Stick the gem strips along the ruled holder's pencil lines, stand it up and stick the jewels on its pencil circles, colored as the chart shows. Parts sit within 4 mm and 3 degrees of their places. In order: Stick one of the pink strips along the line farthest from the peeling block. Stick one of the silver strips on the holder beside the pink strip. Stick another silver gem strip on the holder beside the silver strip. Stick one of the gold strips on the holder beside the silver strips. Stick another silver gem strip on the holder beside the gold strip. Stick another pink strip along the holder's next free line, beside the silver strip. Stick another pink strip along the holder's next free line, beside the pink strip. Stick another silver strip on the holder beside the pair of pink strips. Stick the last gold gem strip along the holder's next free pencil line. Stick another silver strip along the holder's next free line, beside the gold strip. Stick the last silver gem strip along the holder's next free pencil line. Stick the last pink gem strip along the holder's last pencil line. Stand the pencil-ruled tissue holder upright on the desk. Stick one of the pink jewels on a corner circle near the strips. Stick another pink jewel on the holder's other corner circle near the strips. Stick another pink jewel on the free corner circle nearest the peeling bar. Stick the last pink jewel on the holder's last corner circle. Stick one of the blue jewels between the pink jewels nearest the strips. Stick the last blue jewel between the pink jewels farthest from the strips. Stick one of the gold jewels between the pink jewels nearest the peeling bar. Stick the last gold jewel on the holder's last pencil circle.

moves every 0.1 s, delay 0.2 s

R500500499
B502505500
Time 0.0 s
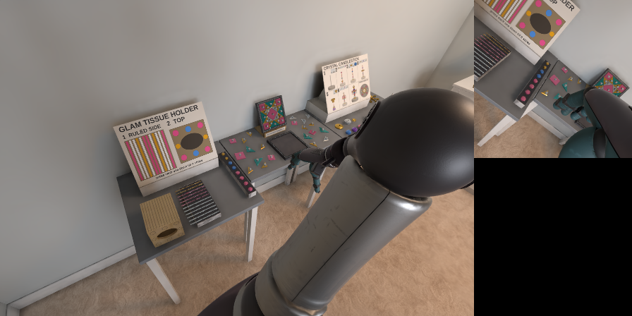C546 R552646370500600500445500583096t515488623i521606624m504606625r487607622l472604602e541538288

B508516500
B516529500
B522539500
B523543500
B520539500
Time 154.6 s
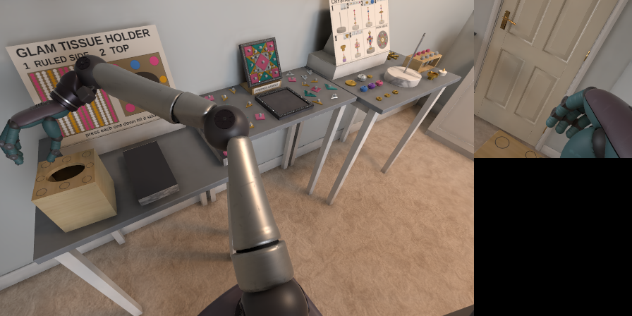C545 R383594344479587456424457452039t515520624i521573625m504574625r487574622l472577609e494577350

R493499494 B501493500
R493499494 B500494500
R494499495 B500495500
R496499496 B500496500
R497499497 B500496500
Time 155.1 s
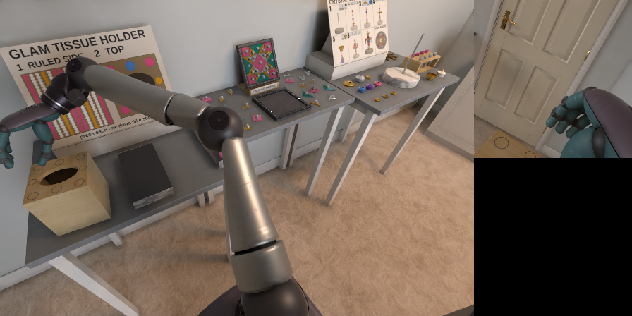C545 R379595339479587456424457452039t515520624i521573625m504574625r487574622l472577609e490578345

R498499497
B500498500
hold
hold
R501499499
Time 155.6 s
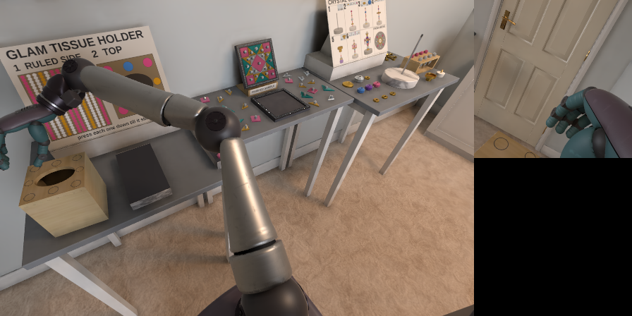C545 R377595338479587456424457452039t515520624i521573625m504574625r487574622l472577609e489578345

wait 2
Ri500501500m500499500
Rt500494502i499509502m500491495r500495498l500499500
Rt500482502i497520502m501475479r501479488l502486497
Rt500476501i495524500m502473464r502466467l506470484
Rt500475497i495522497m502481459r503472452l507464462
Rt500483497i496514496m501492473r502486458l504476457
Ri498507498m501498485l501492468
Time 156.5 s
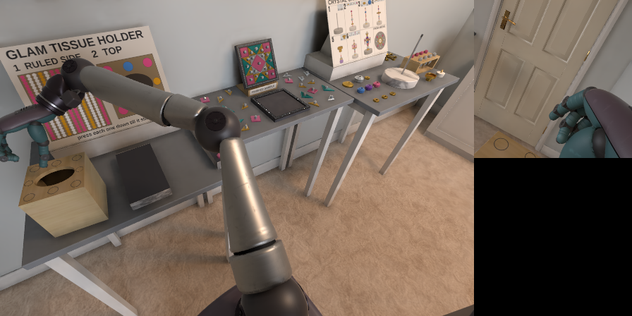C545 R377595337479587456424457452052t515504626i519592627m505551605r488553609l475562606e489578345

Rm500499494l500501485
Rm500500496l501500497
R506500502500501500500t500510501i500490501r500501499l500501498
R516501506501503499500t500516500i500483498
R531503513503507497500t500516499i500484497
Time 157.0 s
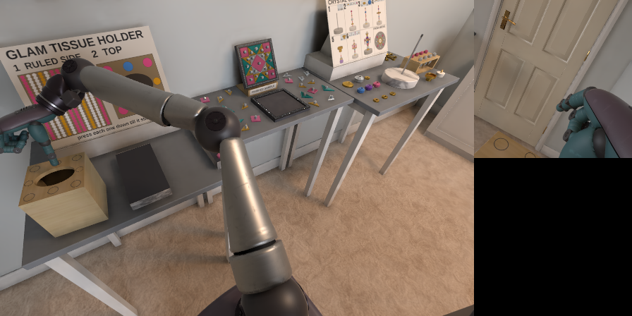C545 R377595337478587456424457452072t515488623i515605624m506543575r490539567l479539561e489578345

R548506520504511495500t500512493i500486486
R561508525505513494500t501512486i501488485
R568511527505515493500t501510485i501489488
R570512528506515493500t501511489i502490495
R570514528506515492500t501512495i501490499
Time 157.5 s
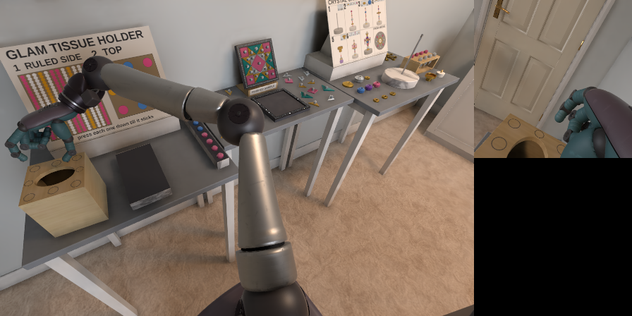C545 R390596343478590462417462458038t515509618i515580613m506543574r490540566l478539560e504572346

R569516528506515492500t501510498i501494500e560481478
R569517528506515492500t500501499i500499499
R569518528506515492500t500504498i501495497m500500498r500500498l501500498
R568519528505515493500t500499500i500499500m500501500r499500500l501500500
R568521527505514493500t500503500m500500501
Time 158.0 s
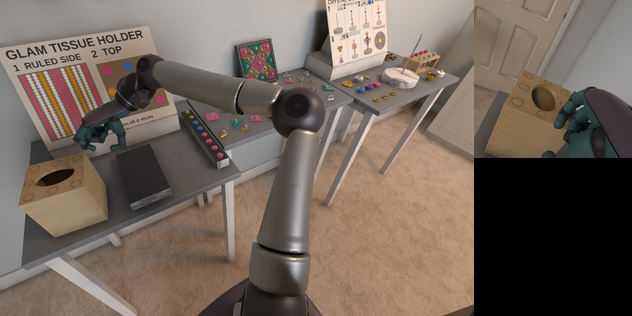C545 R416602355480594473407473474017t517524607i517569608m506543574r490540566l478539560e529563338

R567522527506514493500t500502499i500497500m500500501l500499500
R567524527506514492500t501508497i502491496m500500497r500500497l500500497
R566525527506515492500t500501500i500499500m500500499r501500500l500499500
R565527527506515492500i499503501m500500501l500500501
R565529527506515492500m500500502r500500502
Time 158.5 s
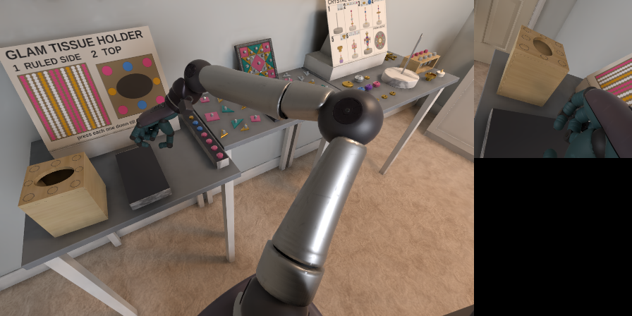C545 R445608370485598484402484491011t517527605i518564606m506543574r490540565l479539559e549555330

R564531526506515493500
R563533526505515493500
R558533524505514493500
R550531520505512494500
R539526516504510495500
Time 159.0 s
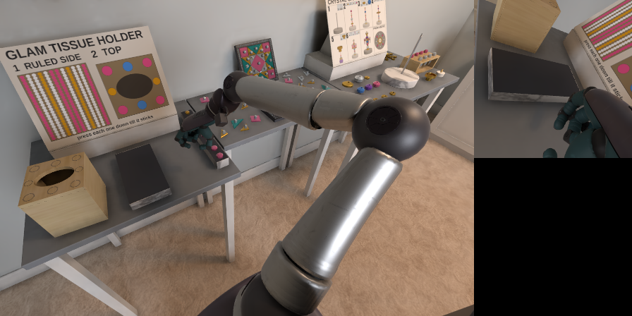C545 R471620382493600494401493511014t517527606i517567607m506543574r490540566l478539560e559552320

R529520511503507496500e508502495
R519513507502505497500e506502497
hold
R505503501
hold
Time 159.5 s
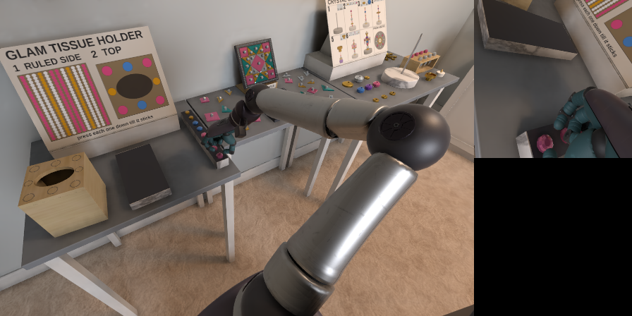C545 R486630389499600499403499524014t517527606i517567607m506543574r490540566l478539560e562553317

hold
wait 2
R497501498
R495503497
R495506496
R496507497
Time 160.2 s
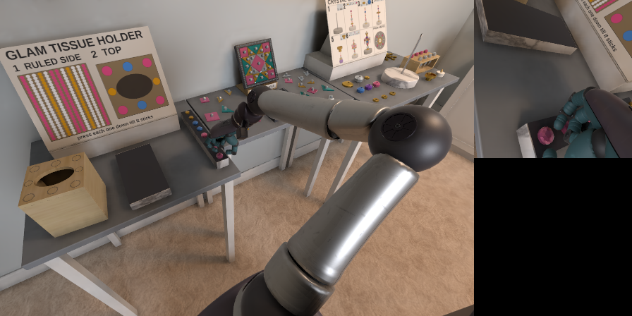C545 R487631389500600500403500525014t517527606i517567607m506543574r490540566l478539560e563553317

R498507498
R499506499
hold
hold
hold
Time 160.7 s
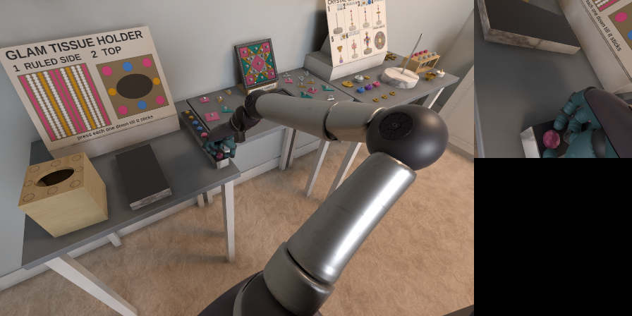C545 R486634389500600500403500525014t517527606i517567607m506543574r490540566l478539560e563554318

hold
Rt501505500i501495500
hold
hold
Ri500501500
Rt500498500i500499500
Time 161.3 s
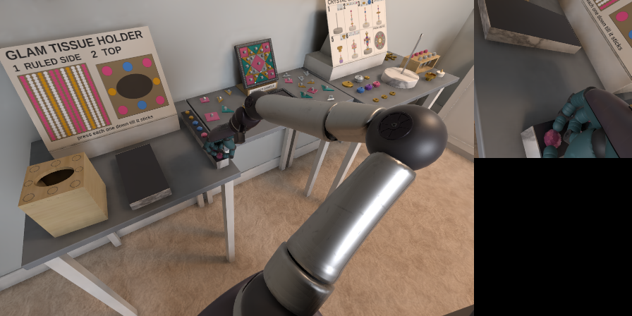C545 R486634389500600500403500525008t518530606i518564608m506543574r490540566l478539560e563554318

Rt500500499i500497499m500500498r500500498l501500498
Rt500501499i500495499m500500497r500500497
R500499499m500500497l501500497
R500497499t500503499i501495498m500500497r500500497l501500497
R501495499m500500497r500500497
R495489497m500500497l500500498
R484483494m500500497r500500497l500500498
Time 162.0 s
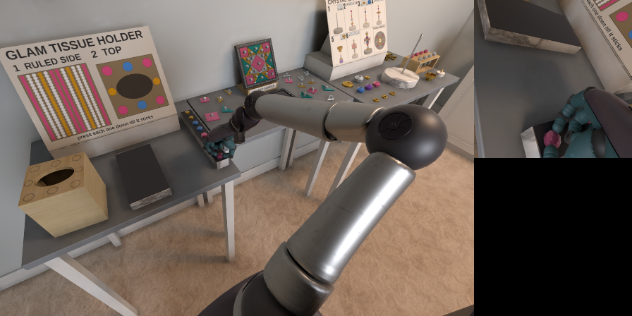C545 R486634389500600500403500525008t518530606i518563608m506544570r490540563l479539556e563554318

R468473488501501500500m500500497l500501498
R451462483m500500497r500501498
R438455478500502500500
R430452476500502500500m500501498r500501499l500501499
R426453475500502500500
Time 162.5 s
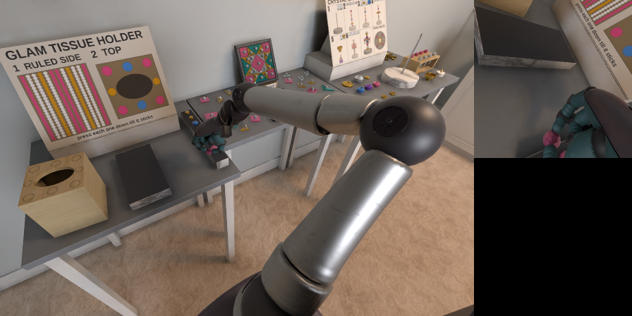C545 R476625385500600500403500526008t518531606i518563608m506544565r490540559l479540554e558549316

R425455474500502500500
R423457473500502500500r500501499l500501499
R422460472500502501500
R420464472500502501500
R419470471500502501500
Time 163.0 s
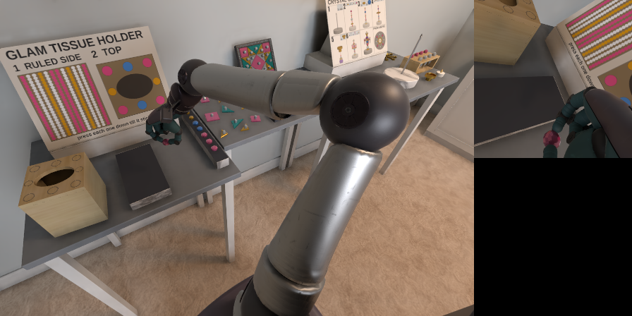C545 R446607376500600500404500529008t518531606i518563608m506545564r490541558l478541552e540539313

R417478471501503501500e450499512
R416487470501503500500
R421498472501503501500
R432508475
R448514481501502501500
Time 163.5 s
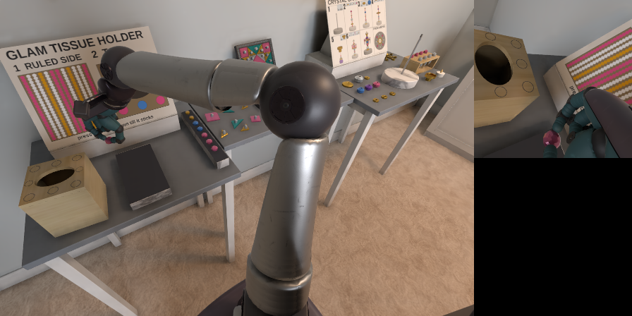C545 R412601362500600500405500532008t518531606i518563608m506545564r490542558l478542552e518540312

R464516487
R478513492
R489508495
hold
hold
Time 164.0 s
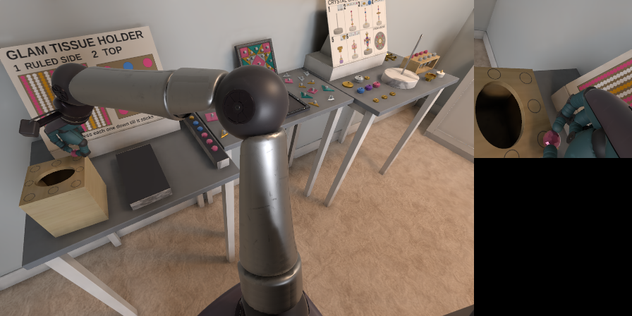C545 R394606355500600500406500534008t518531606i518563608m506545564r490542558l478542552e503543316

hold
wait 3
R502499501
hold
hold
R502499500
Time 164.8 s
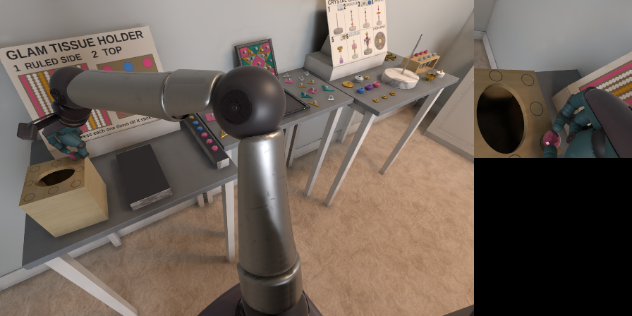C545 R393607355500600501406500534008t518531606i518563608m506545564r490542558l478542552e502543316

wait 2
R501501500
R501504500
R501505500
R501505500
R501504500
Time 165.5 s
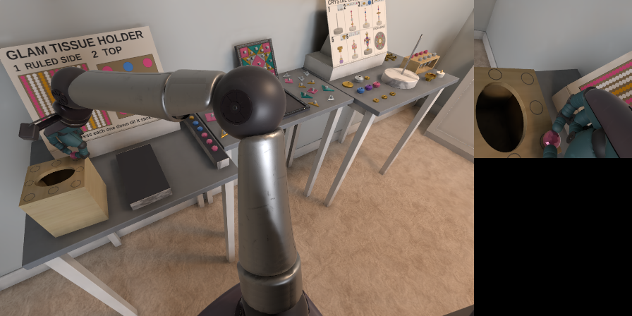C545 R394607355500600501406499534008t518531606i518563608m506545564r490542558l478542552e503543316

R502504500
R502503500
R502503500
hold
R501502500
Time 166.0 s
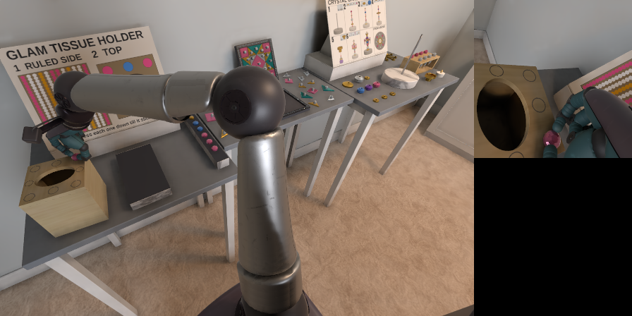C545 R394609356500600501406499534008t518531606i518563608m506545564r490542558l478542552e502544316

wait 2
R501500500t500502499i500498500
R501499499t500500501i500499500
Rt500498500i500502500
R501498499t500495501i500504500
R501496499
R501493500t500498500m500500502r500500501l500499501
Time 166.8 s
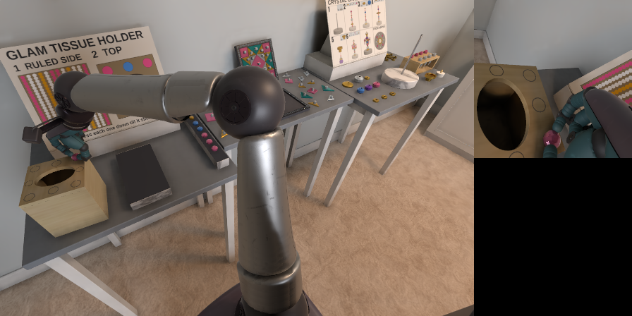C545 R394609356500600501406499534008t518530606i518563608m506545564r490542558l478542552e502544317

R501489500m500499505r500498503l500498504
R503487500t499500500m500499507r500499506l500499503
R512482504i499501500m500499507l500500503
R524478510m500500505r500500504l500500503
R544475519500499500500m500500503l500500502e532495495
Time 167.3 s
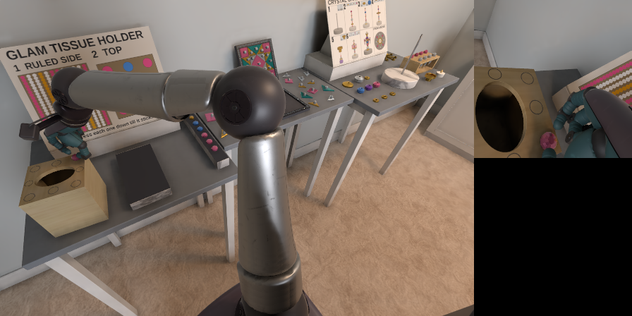C545 R394607355500600500406500534014t518527606i518567608m506544568r490540561l478540555e503543316

R562477527499498500500r500500502l500500502e543494493
R575487533499497500500m500500501l501499502e549496493
R581499535e550497492
R582512535500497500500e549501495
R581522535e547505498
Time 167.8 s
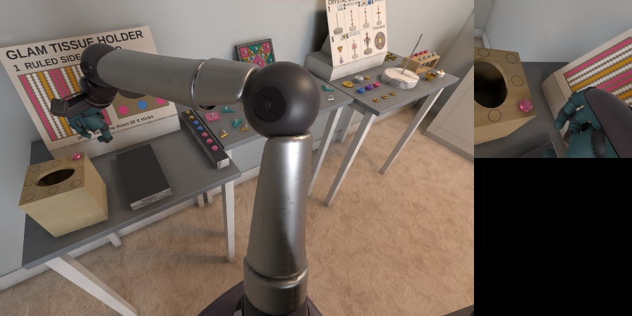C545 R411598363500600500406499533014t517526607i517568608m506543574r490540565l478540558e515541313

R579530534500497500500e546510503
R578536533e545514506
R576540532500498500500e544518509
R574543531500498499500
R572546531500498499500
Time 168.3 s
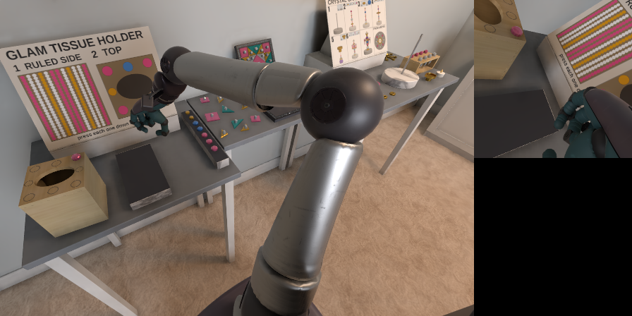C545 R442607377499600500405499530014t517526607i517568608m506543574r490540566l479539559e534543312

R570548529500498499500
R562545526500498500500
R552539521500498500500
R538529515
R527521510
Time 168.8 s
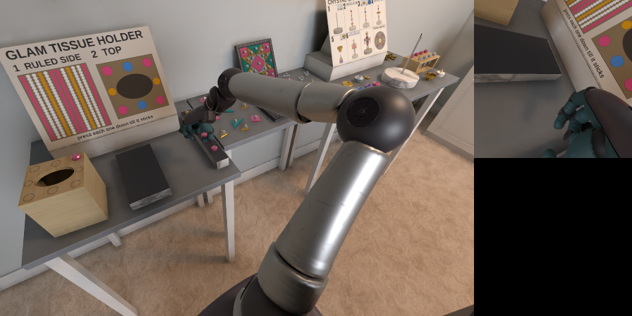C545 R471622393500600500404500526014t517526607i517568608m506543574r490540566l479539559e552549321

R515512506
hold
R503502500
R501500499
hold
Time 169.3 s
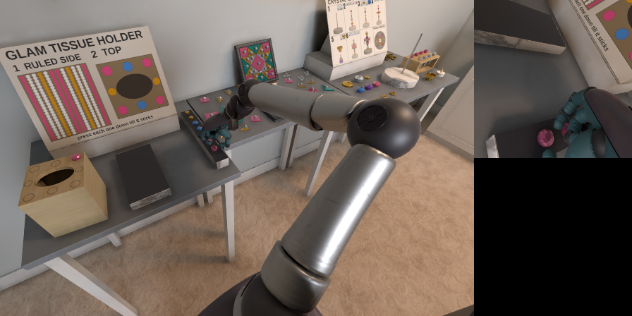C545 R482631398500600500403500525014t517526607i517568608m506543574r490540566l479539559e558555324

hold
hold
hold
R499499498
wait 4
R498501498
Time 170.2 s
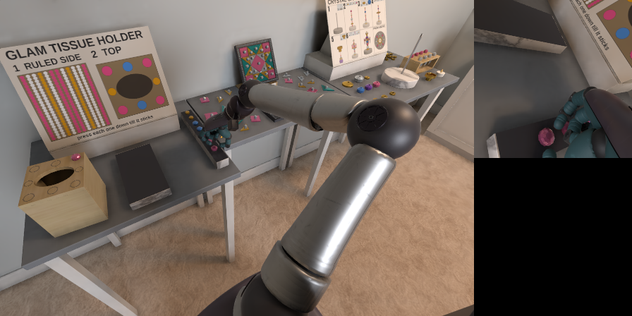C545 R482631398500600500403500525014t517526607i517568608m506543574r490540566l479539559e558555324

R496504498
R496506497
R497508498
R498507498
R499506499
hold
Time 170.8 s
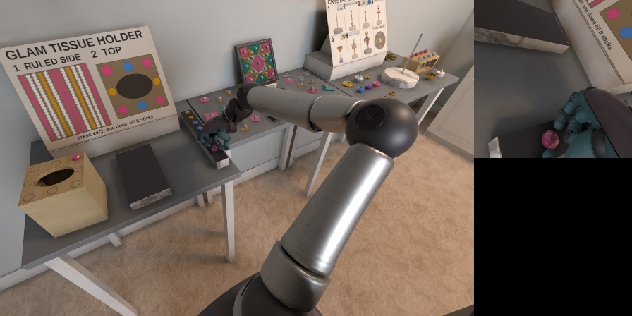C545 R481633397500600500403500525014t517526607i517568608m506543574r490540566l479539559e557555325

hold
hold
Rt501505500i501495500
hold
hold
Ri500495500
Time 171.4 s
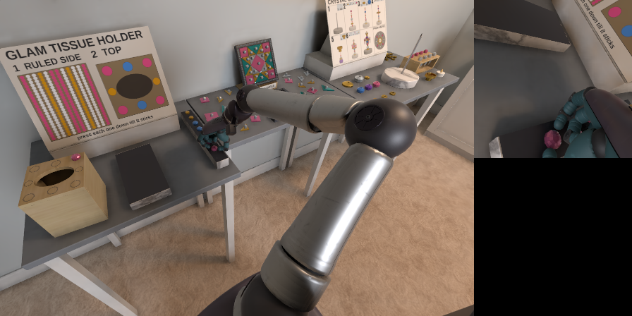C545 R481634397500600500403500525011t517528607i517566608m506543574r490540566l479539559e557556325

Rt500498499i500499499
Rt500500498i500497498m500500498r500500499l500500499
Rt500501498m500500497r500500497l500500497
Rt500503499i501496499m500500497l501500497
R500498499m500500497r500500497
R500496499i501496499m500500497r500500497l501501498
R498492498t500503499m500500497l500500498
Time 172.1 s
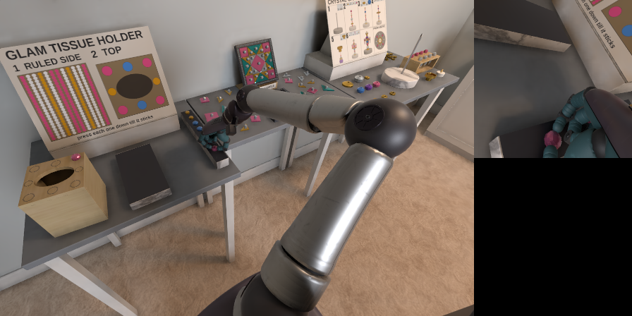C545 R481634397500600500403500525008t518530606i518563607m506543571r490540563l479539557e557556325

R490486495i500495499m500500497r500500497l500500498
R479478490m500500497l500500498
R462468483500501500500
R448460477i501495498m500501498r499501498l500501499
R438455473500502500500e466474488
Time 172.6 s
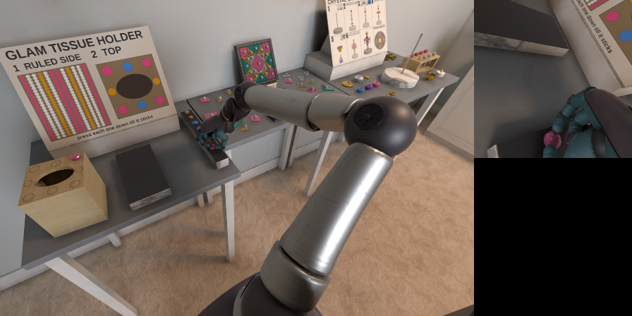C545 R478631396500600500403500525007t518530606i518562608m506543567r491540560l479540554e556554324

R433453470500502500500e463475488
R431454469500502500500
R430455469500502500500r500502499l500501499
R429457468
R428460468500502501500
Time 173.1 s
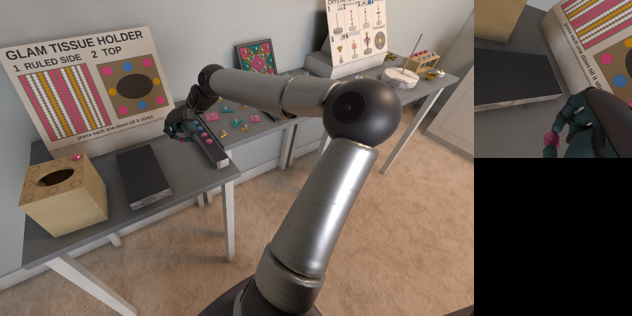C545 R455614387500600500404500528008t518530607i518562608m506544565r490541558l479541553e542544320

R427463467500502501500
R425467466
R424471465501502501500
R423476464
R422483463501502500500e449506507
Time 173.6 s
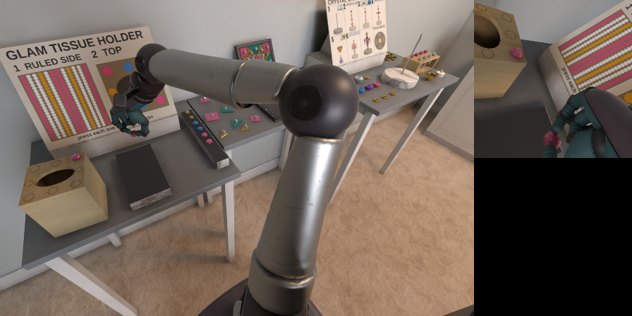C545 R425602371500600500405500531008t518530607i518562608m506544565r490543557l478541552e523542314

R422491462500502500500
R423502461500502500500
R426512462500502501500
R436520465
R449525471501501501500
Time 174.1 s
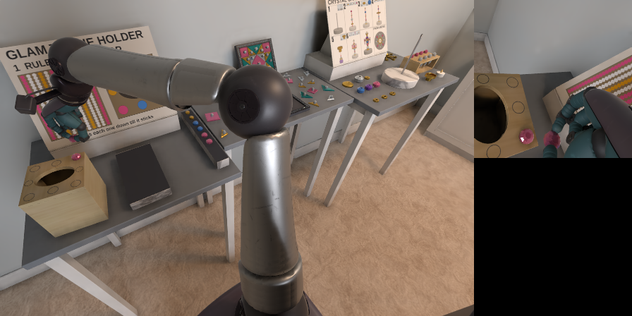C545 R394596357500600500406501533008t518530607i518562608m506544565r490543557l478541552e502544316

R465523479501501501500
R477519485
R488511491
hold
R499502498
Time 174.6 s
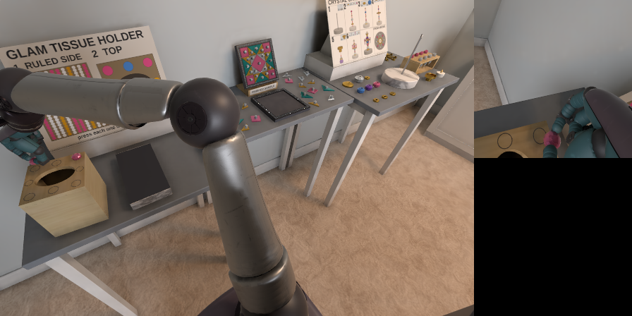C545 R374604346500600500406500535008t518530607i518562608m506544565r490543557l478541552e487548317

hold
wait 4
R502499500
R503499501
hold
hold
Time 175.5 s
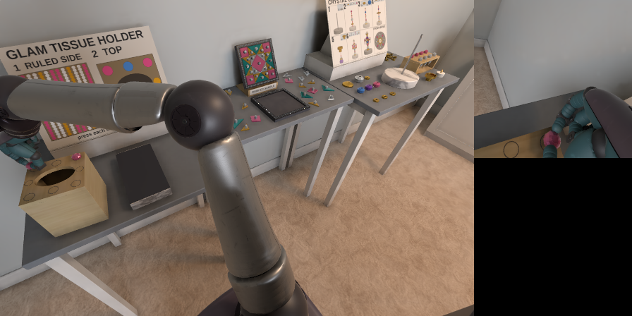C545 R372606345500600500406500535008t518530607i518562608m506544565r490543557l478541552e485549317

hold
hold
R501501500
R500503500
R500505500
R500505500
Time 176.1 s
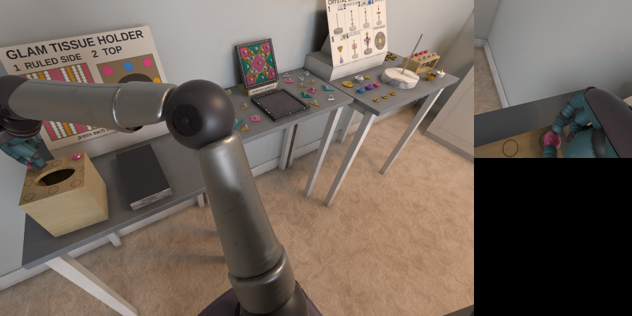C545 R372606346500600500406499535008t518530607i518562608m506544565r490543557l478541552e486549317

R501504500
R502503500
R502503500
R502503500
hold
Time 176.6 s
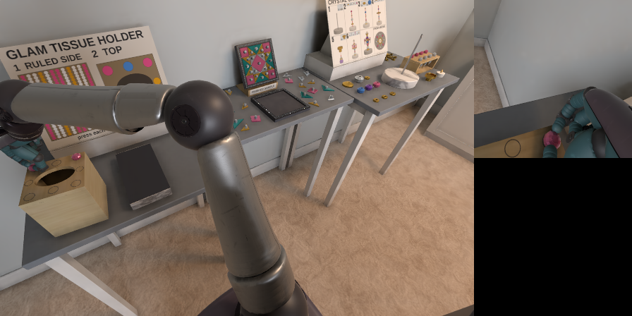C545 R372609346500600500406500535008t518530607i518562608m506544565r490543557l478541552e485549317

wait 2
R501500499t500501500i501497499
R501499499t499500500i500499500
R501498499t500498500i500502500
Rt500495501i499505500
R501495500
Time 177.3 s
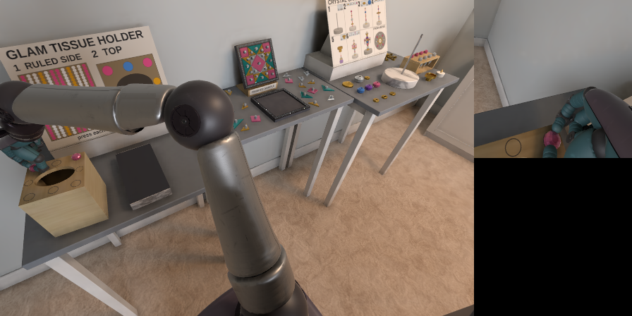C545 R372609346500600500406500535008t518530607i518562608m506544565r490543557l478541552e485549317

R501493500500500500500t500498500i499504500m500500501r500500501l500500501
R501489500m500499505r500500503l500500503
R503487500m500499507r500498506l501498505
R511482505m500500506l500499503
R521478512m500500504r500500503l500499502e517495503
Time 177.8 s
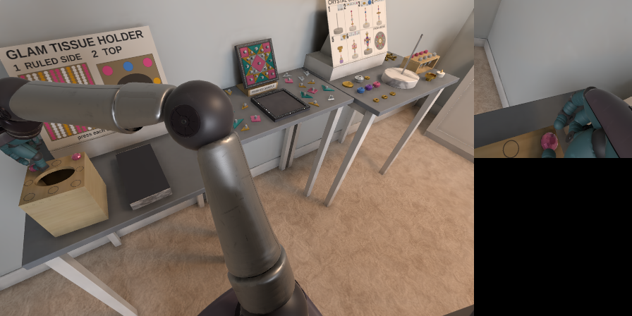C545 R372607346500600500406500535015t518526607i517568608m506544568r490542559l478541554e485549317

R539475523500499500500m500500503r500500502l500500502
R555476532500498500500r500500502
R567482538500498500500
R573491540500498500500r500500502l500500501
R575500541500498500500r500499501
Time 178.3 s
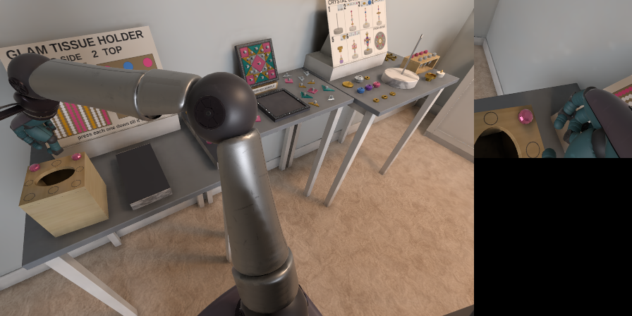C545 R384599353500600500406500534014t518526607i517568608m506543574r490541564l478540558e493546317

R576508541500498500500r500499501e551497502
R576515541500498500500
R575519540499498500500l501499501
R574523539499498499500
R573526538500498499500
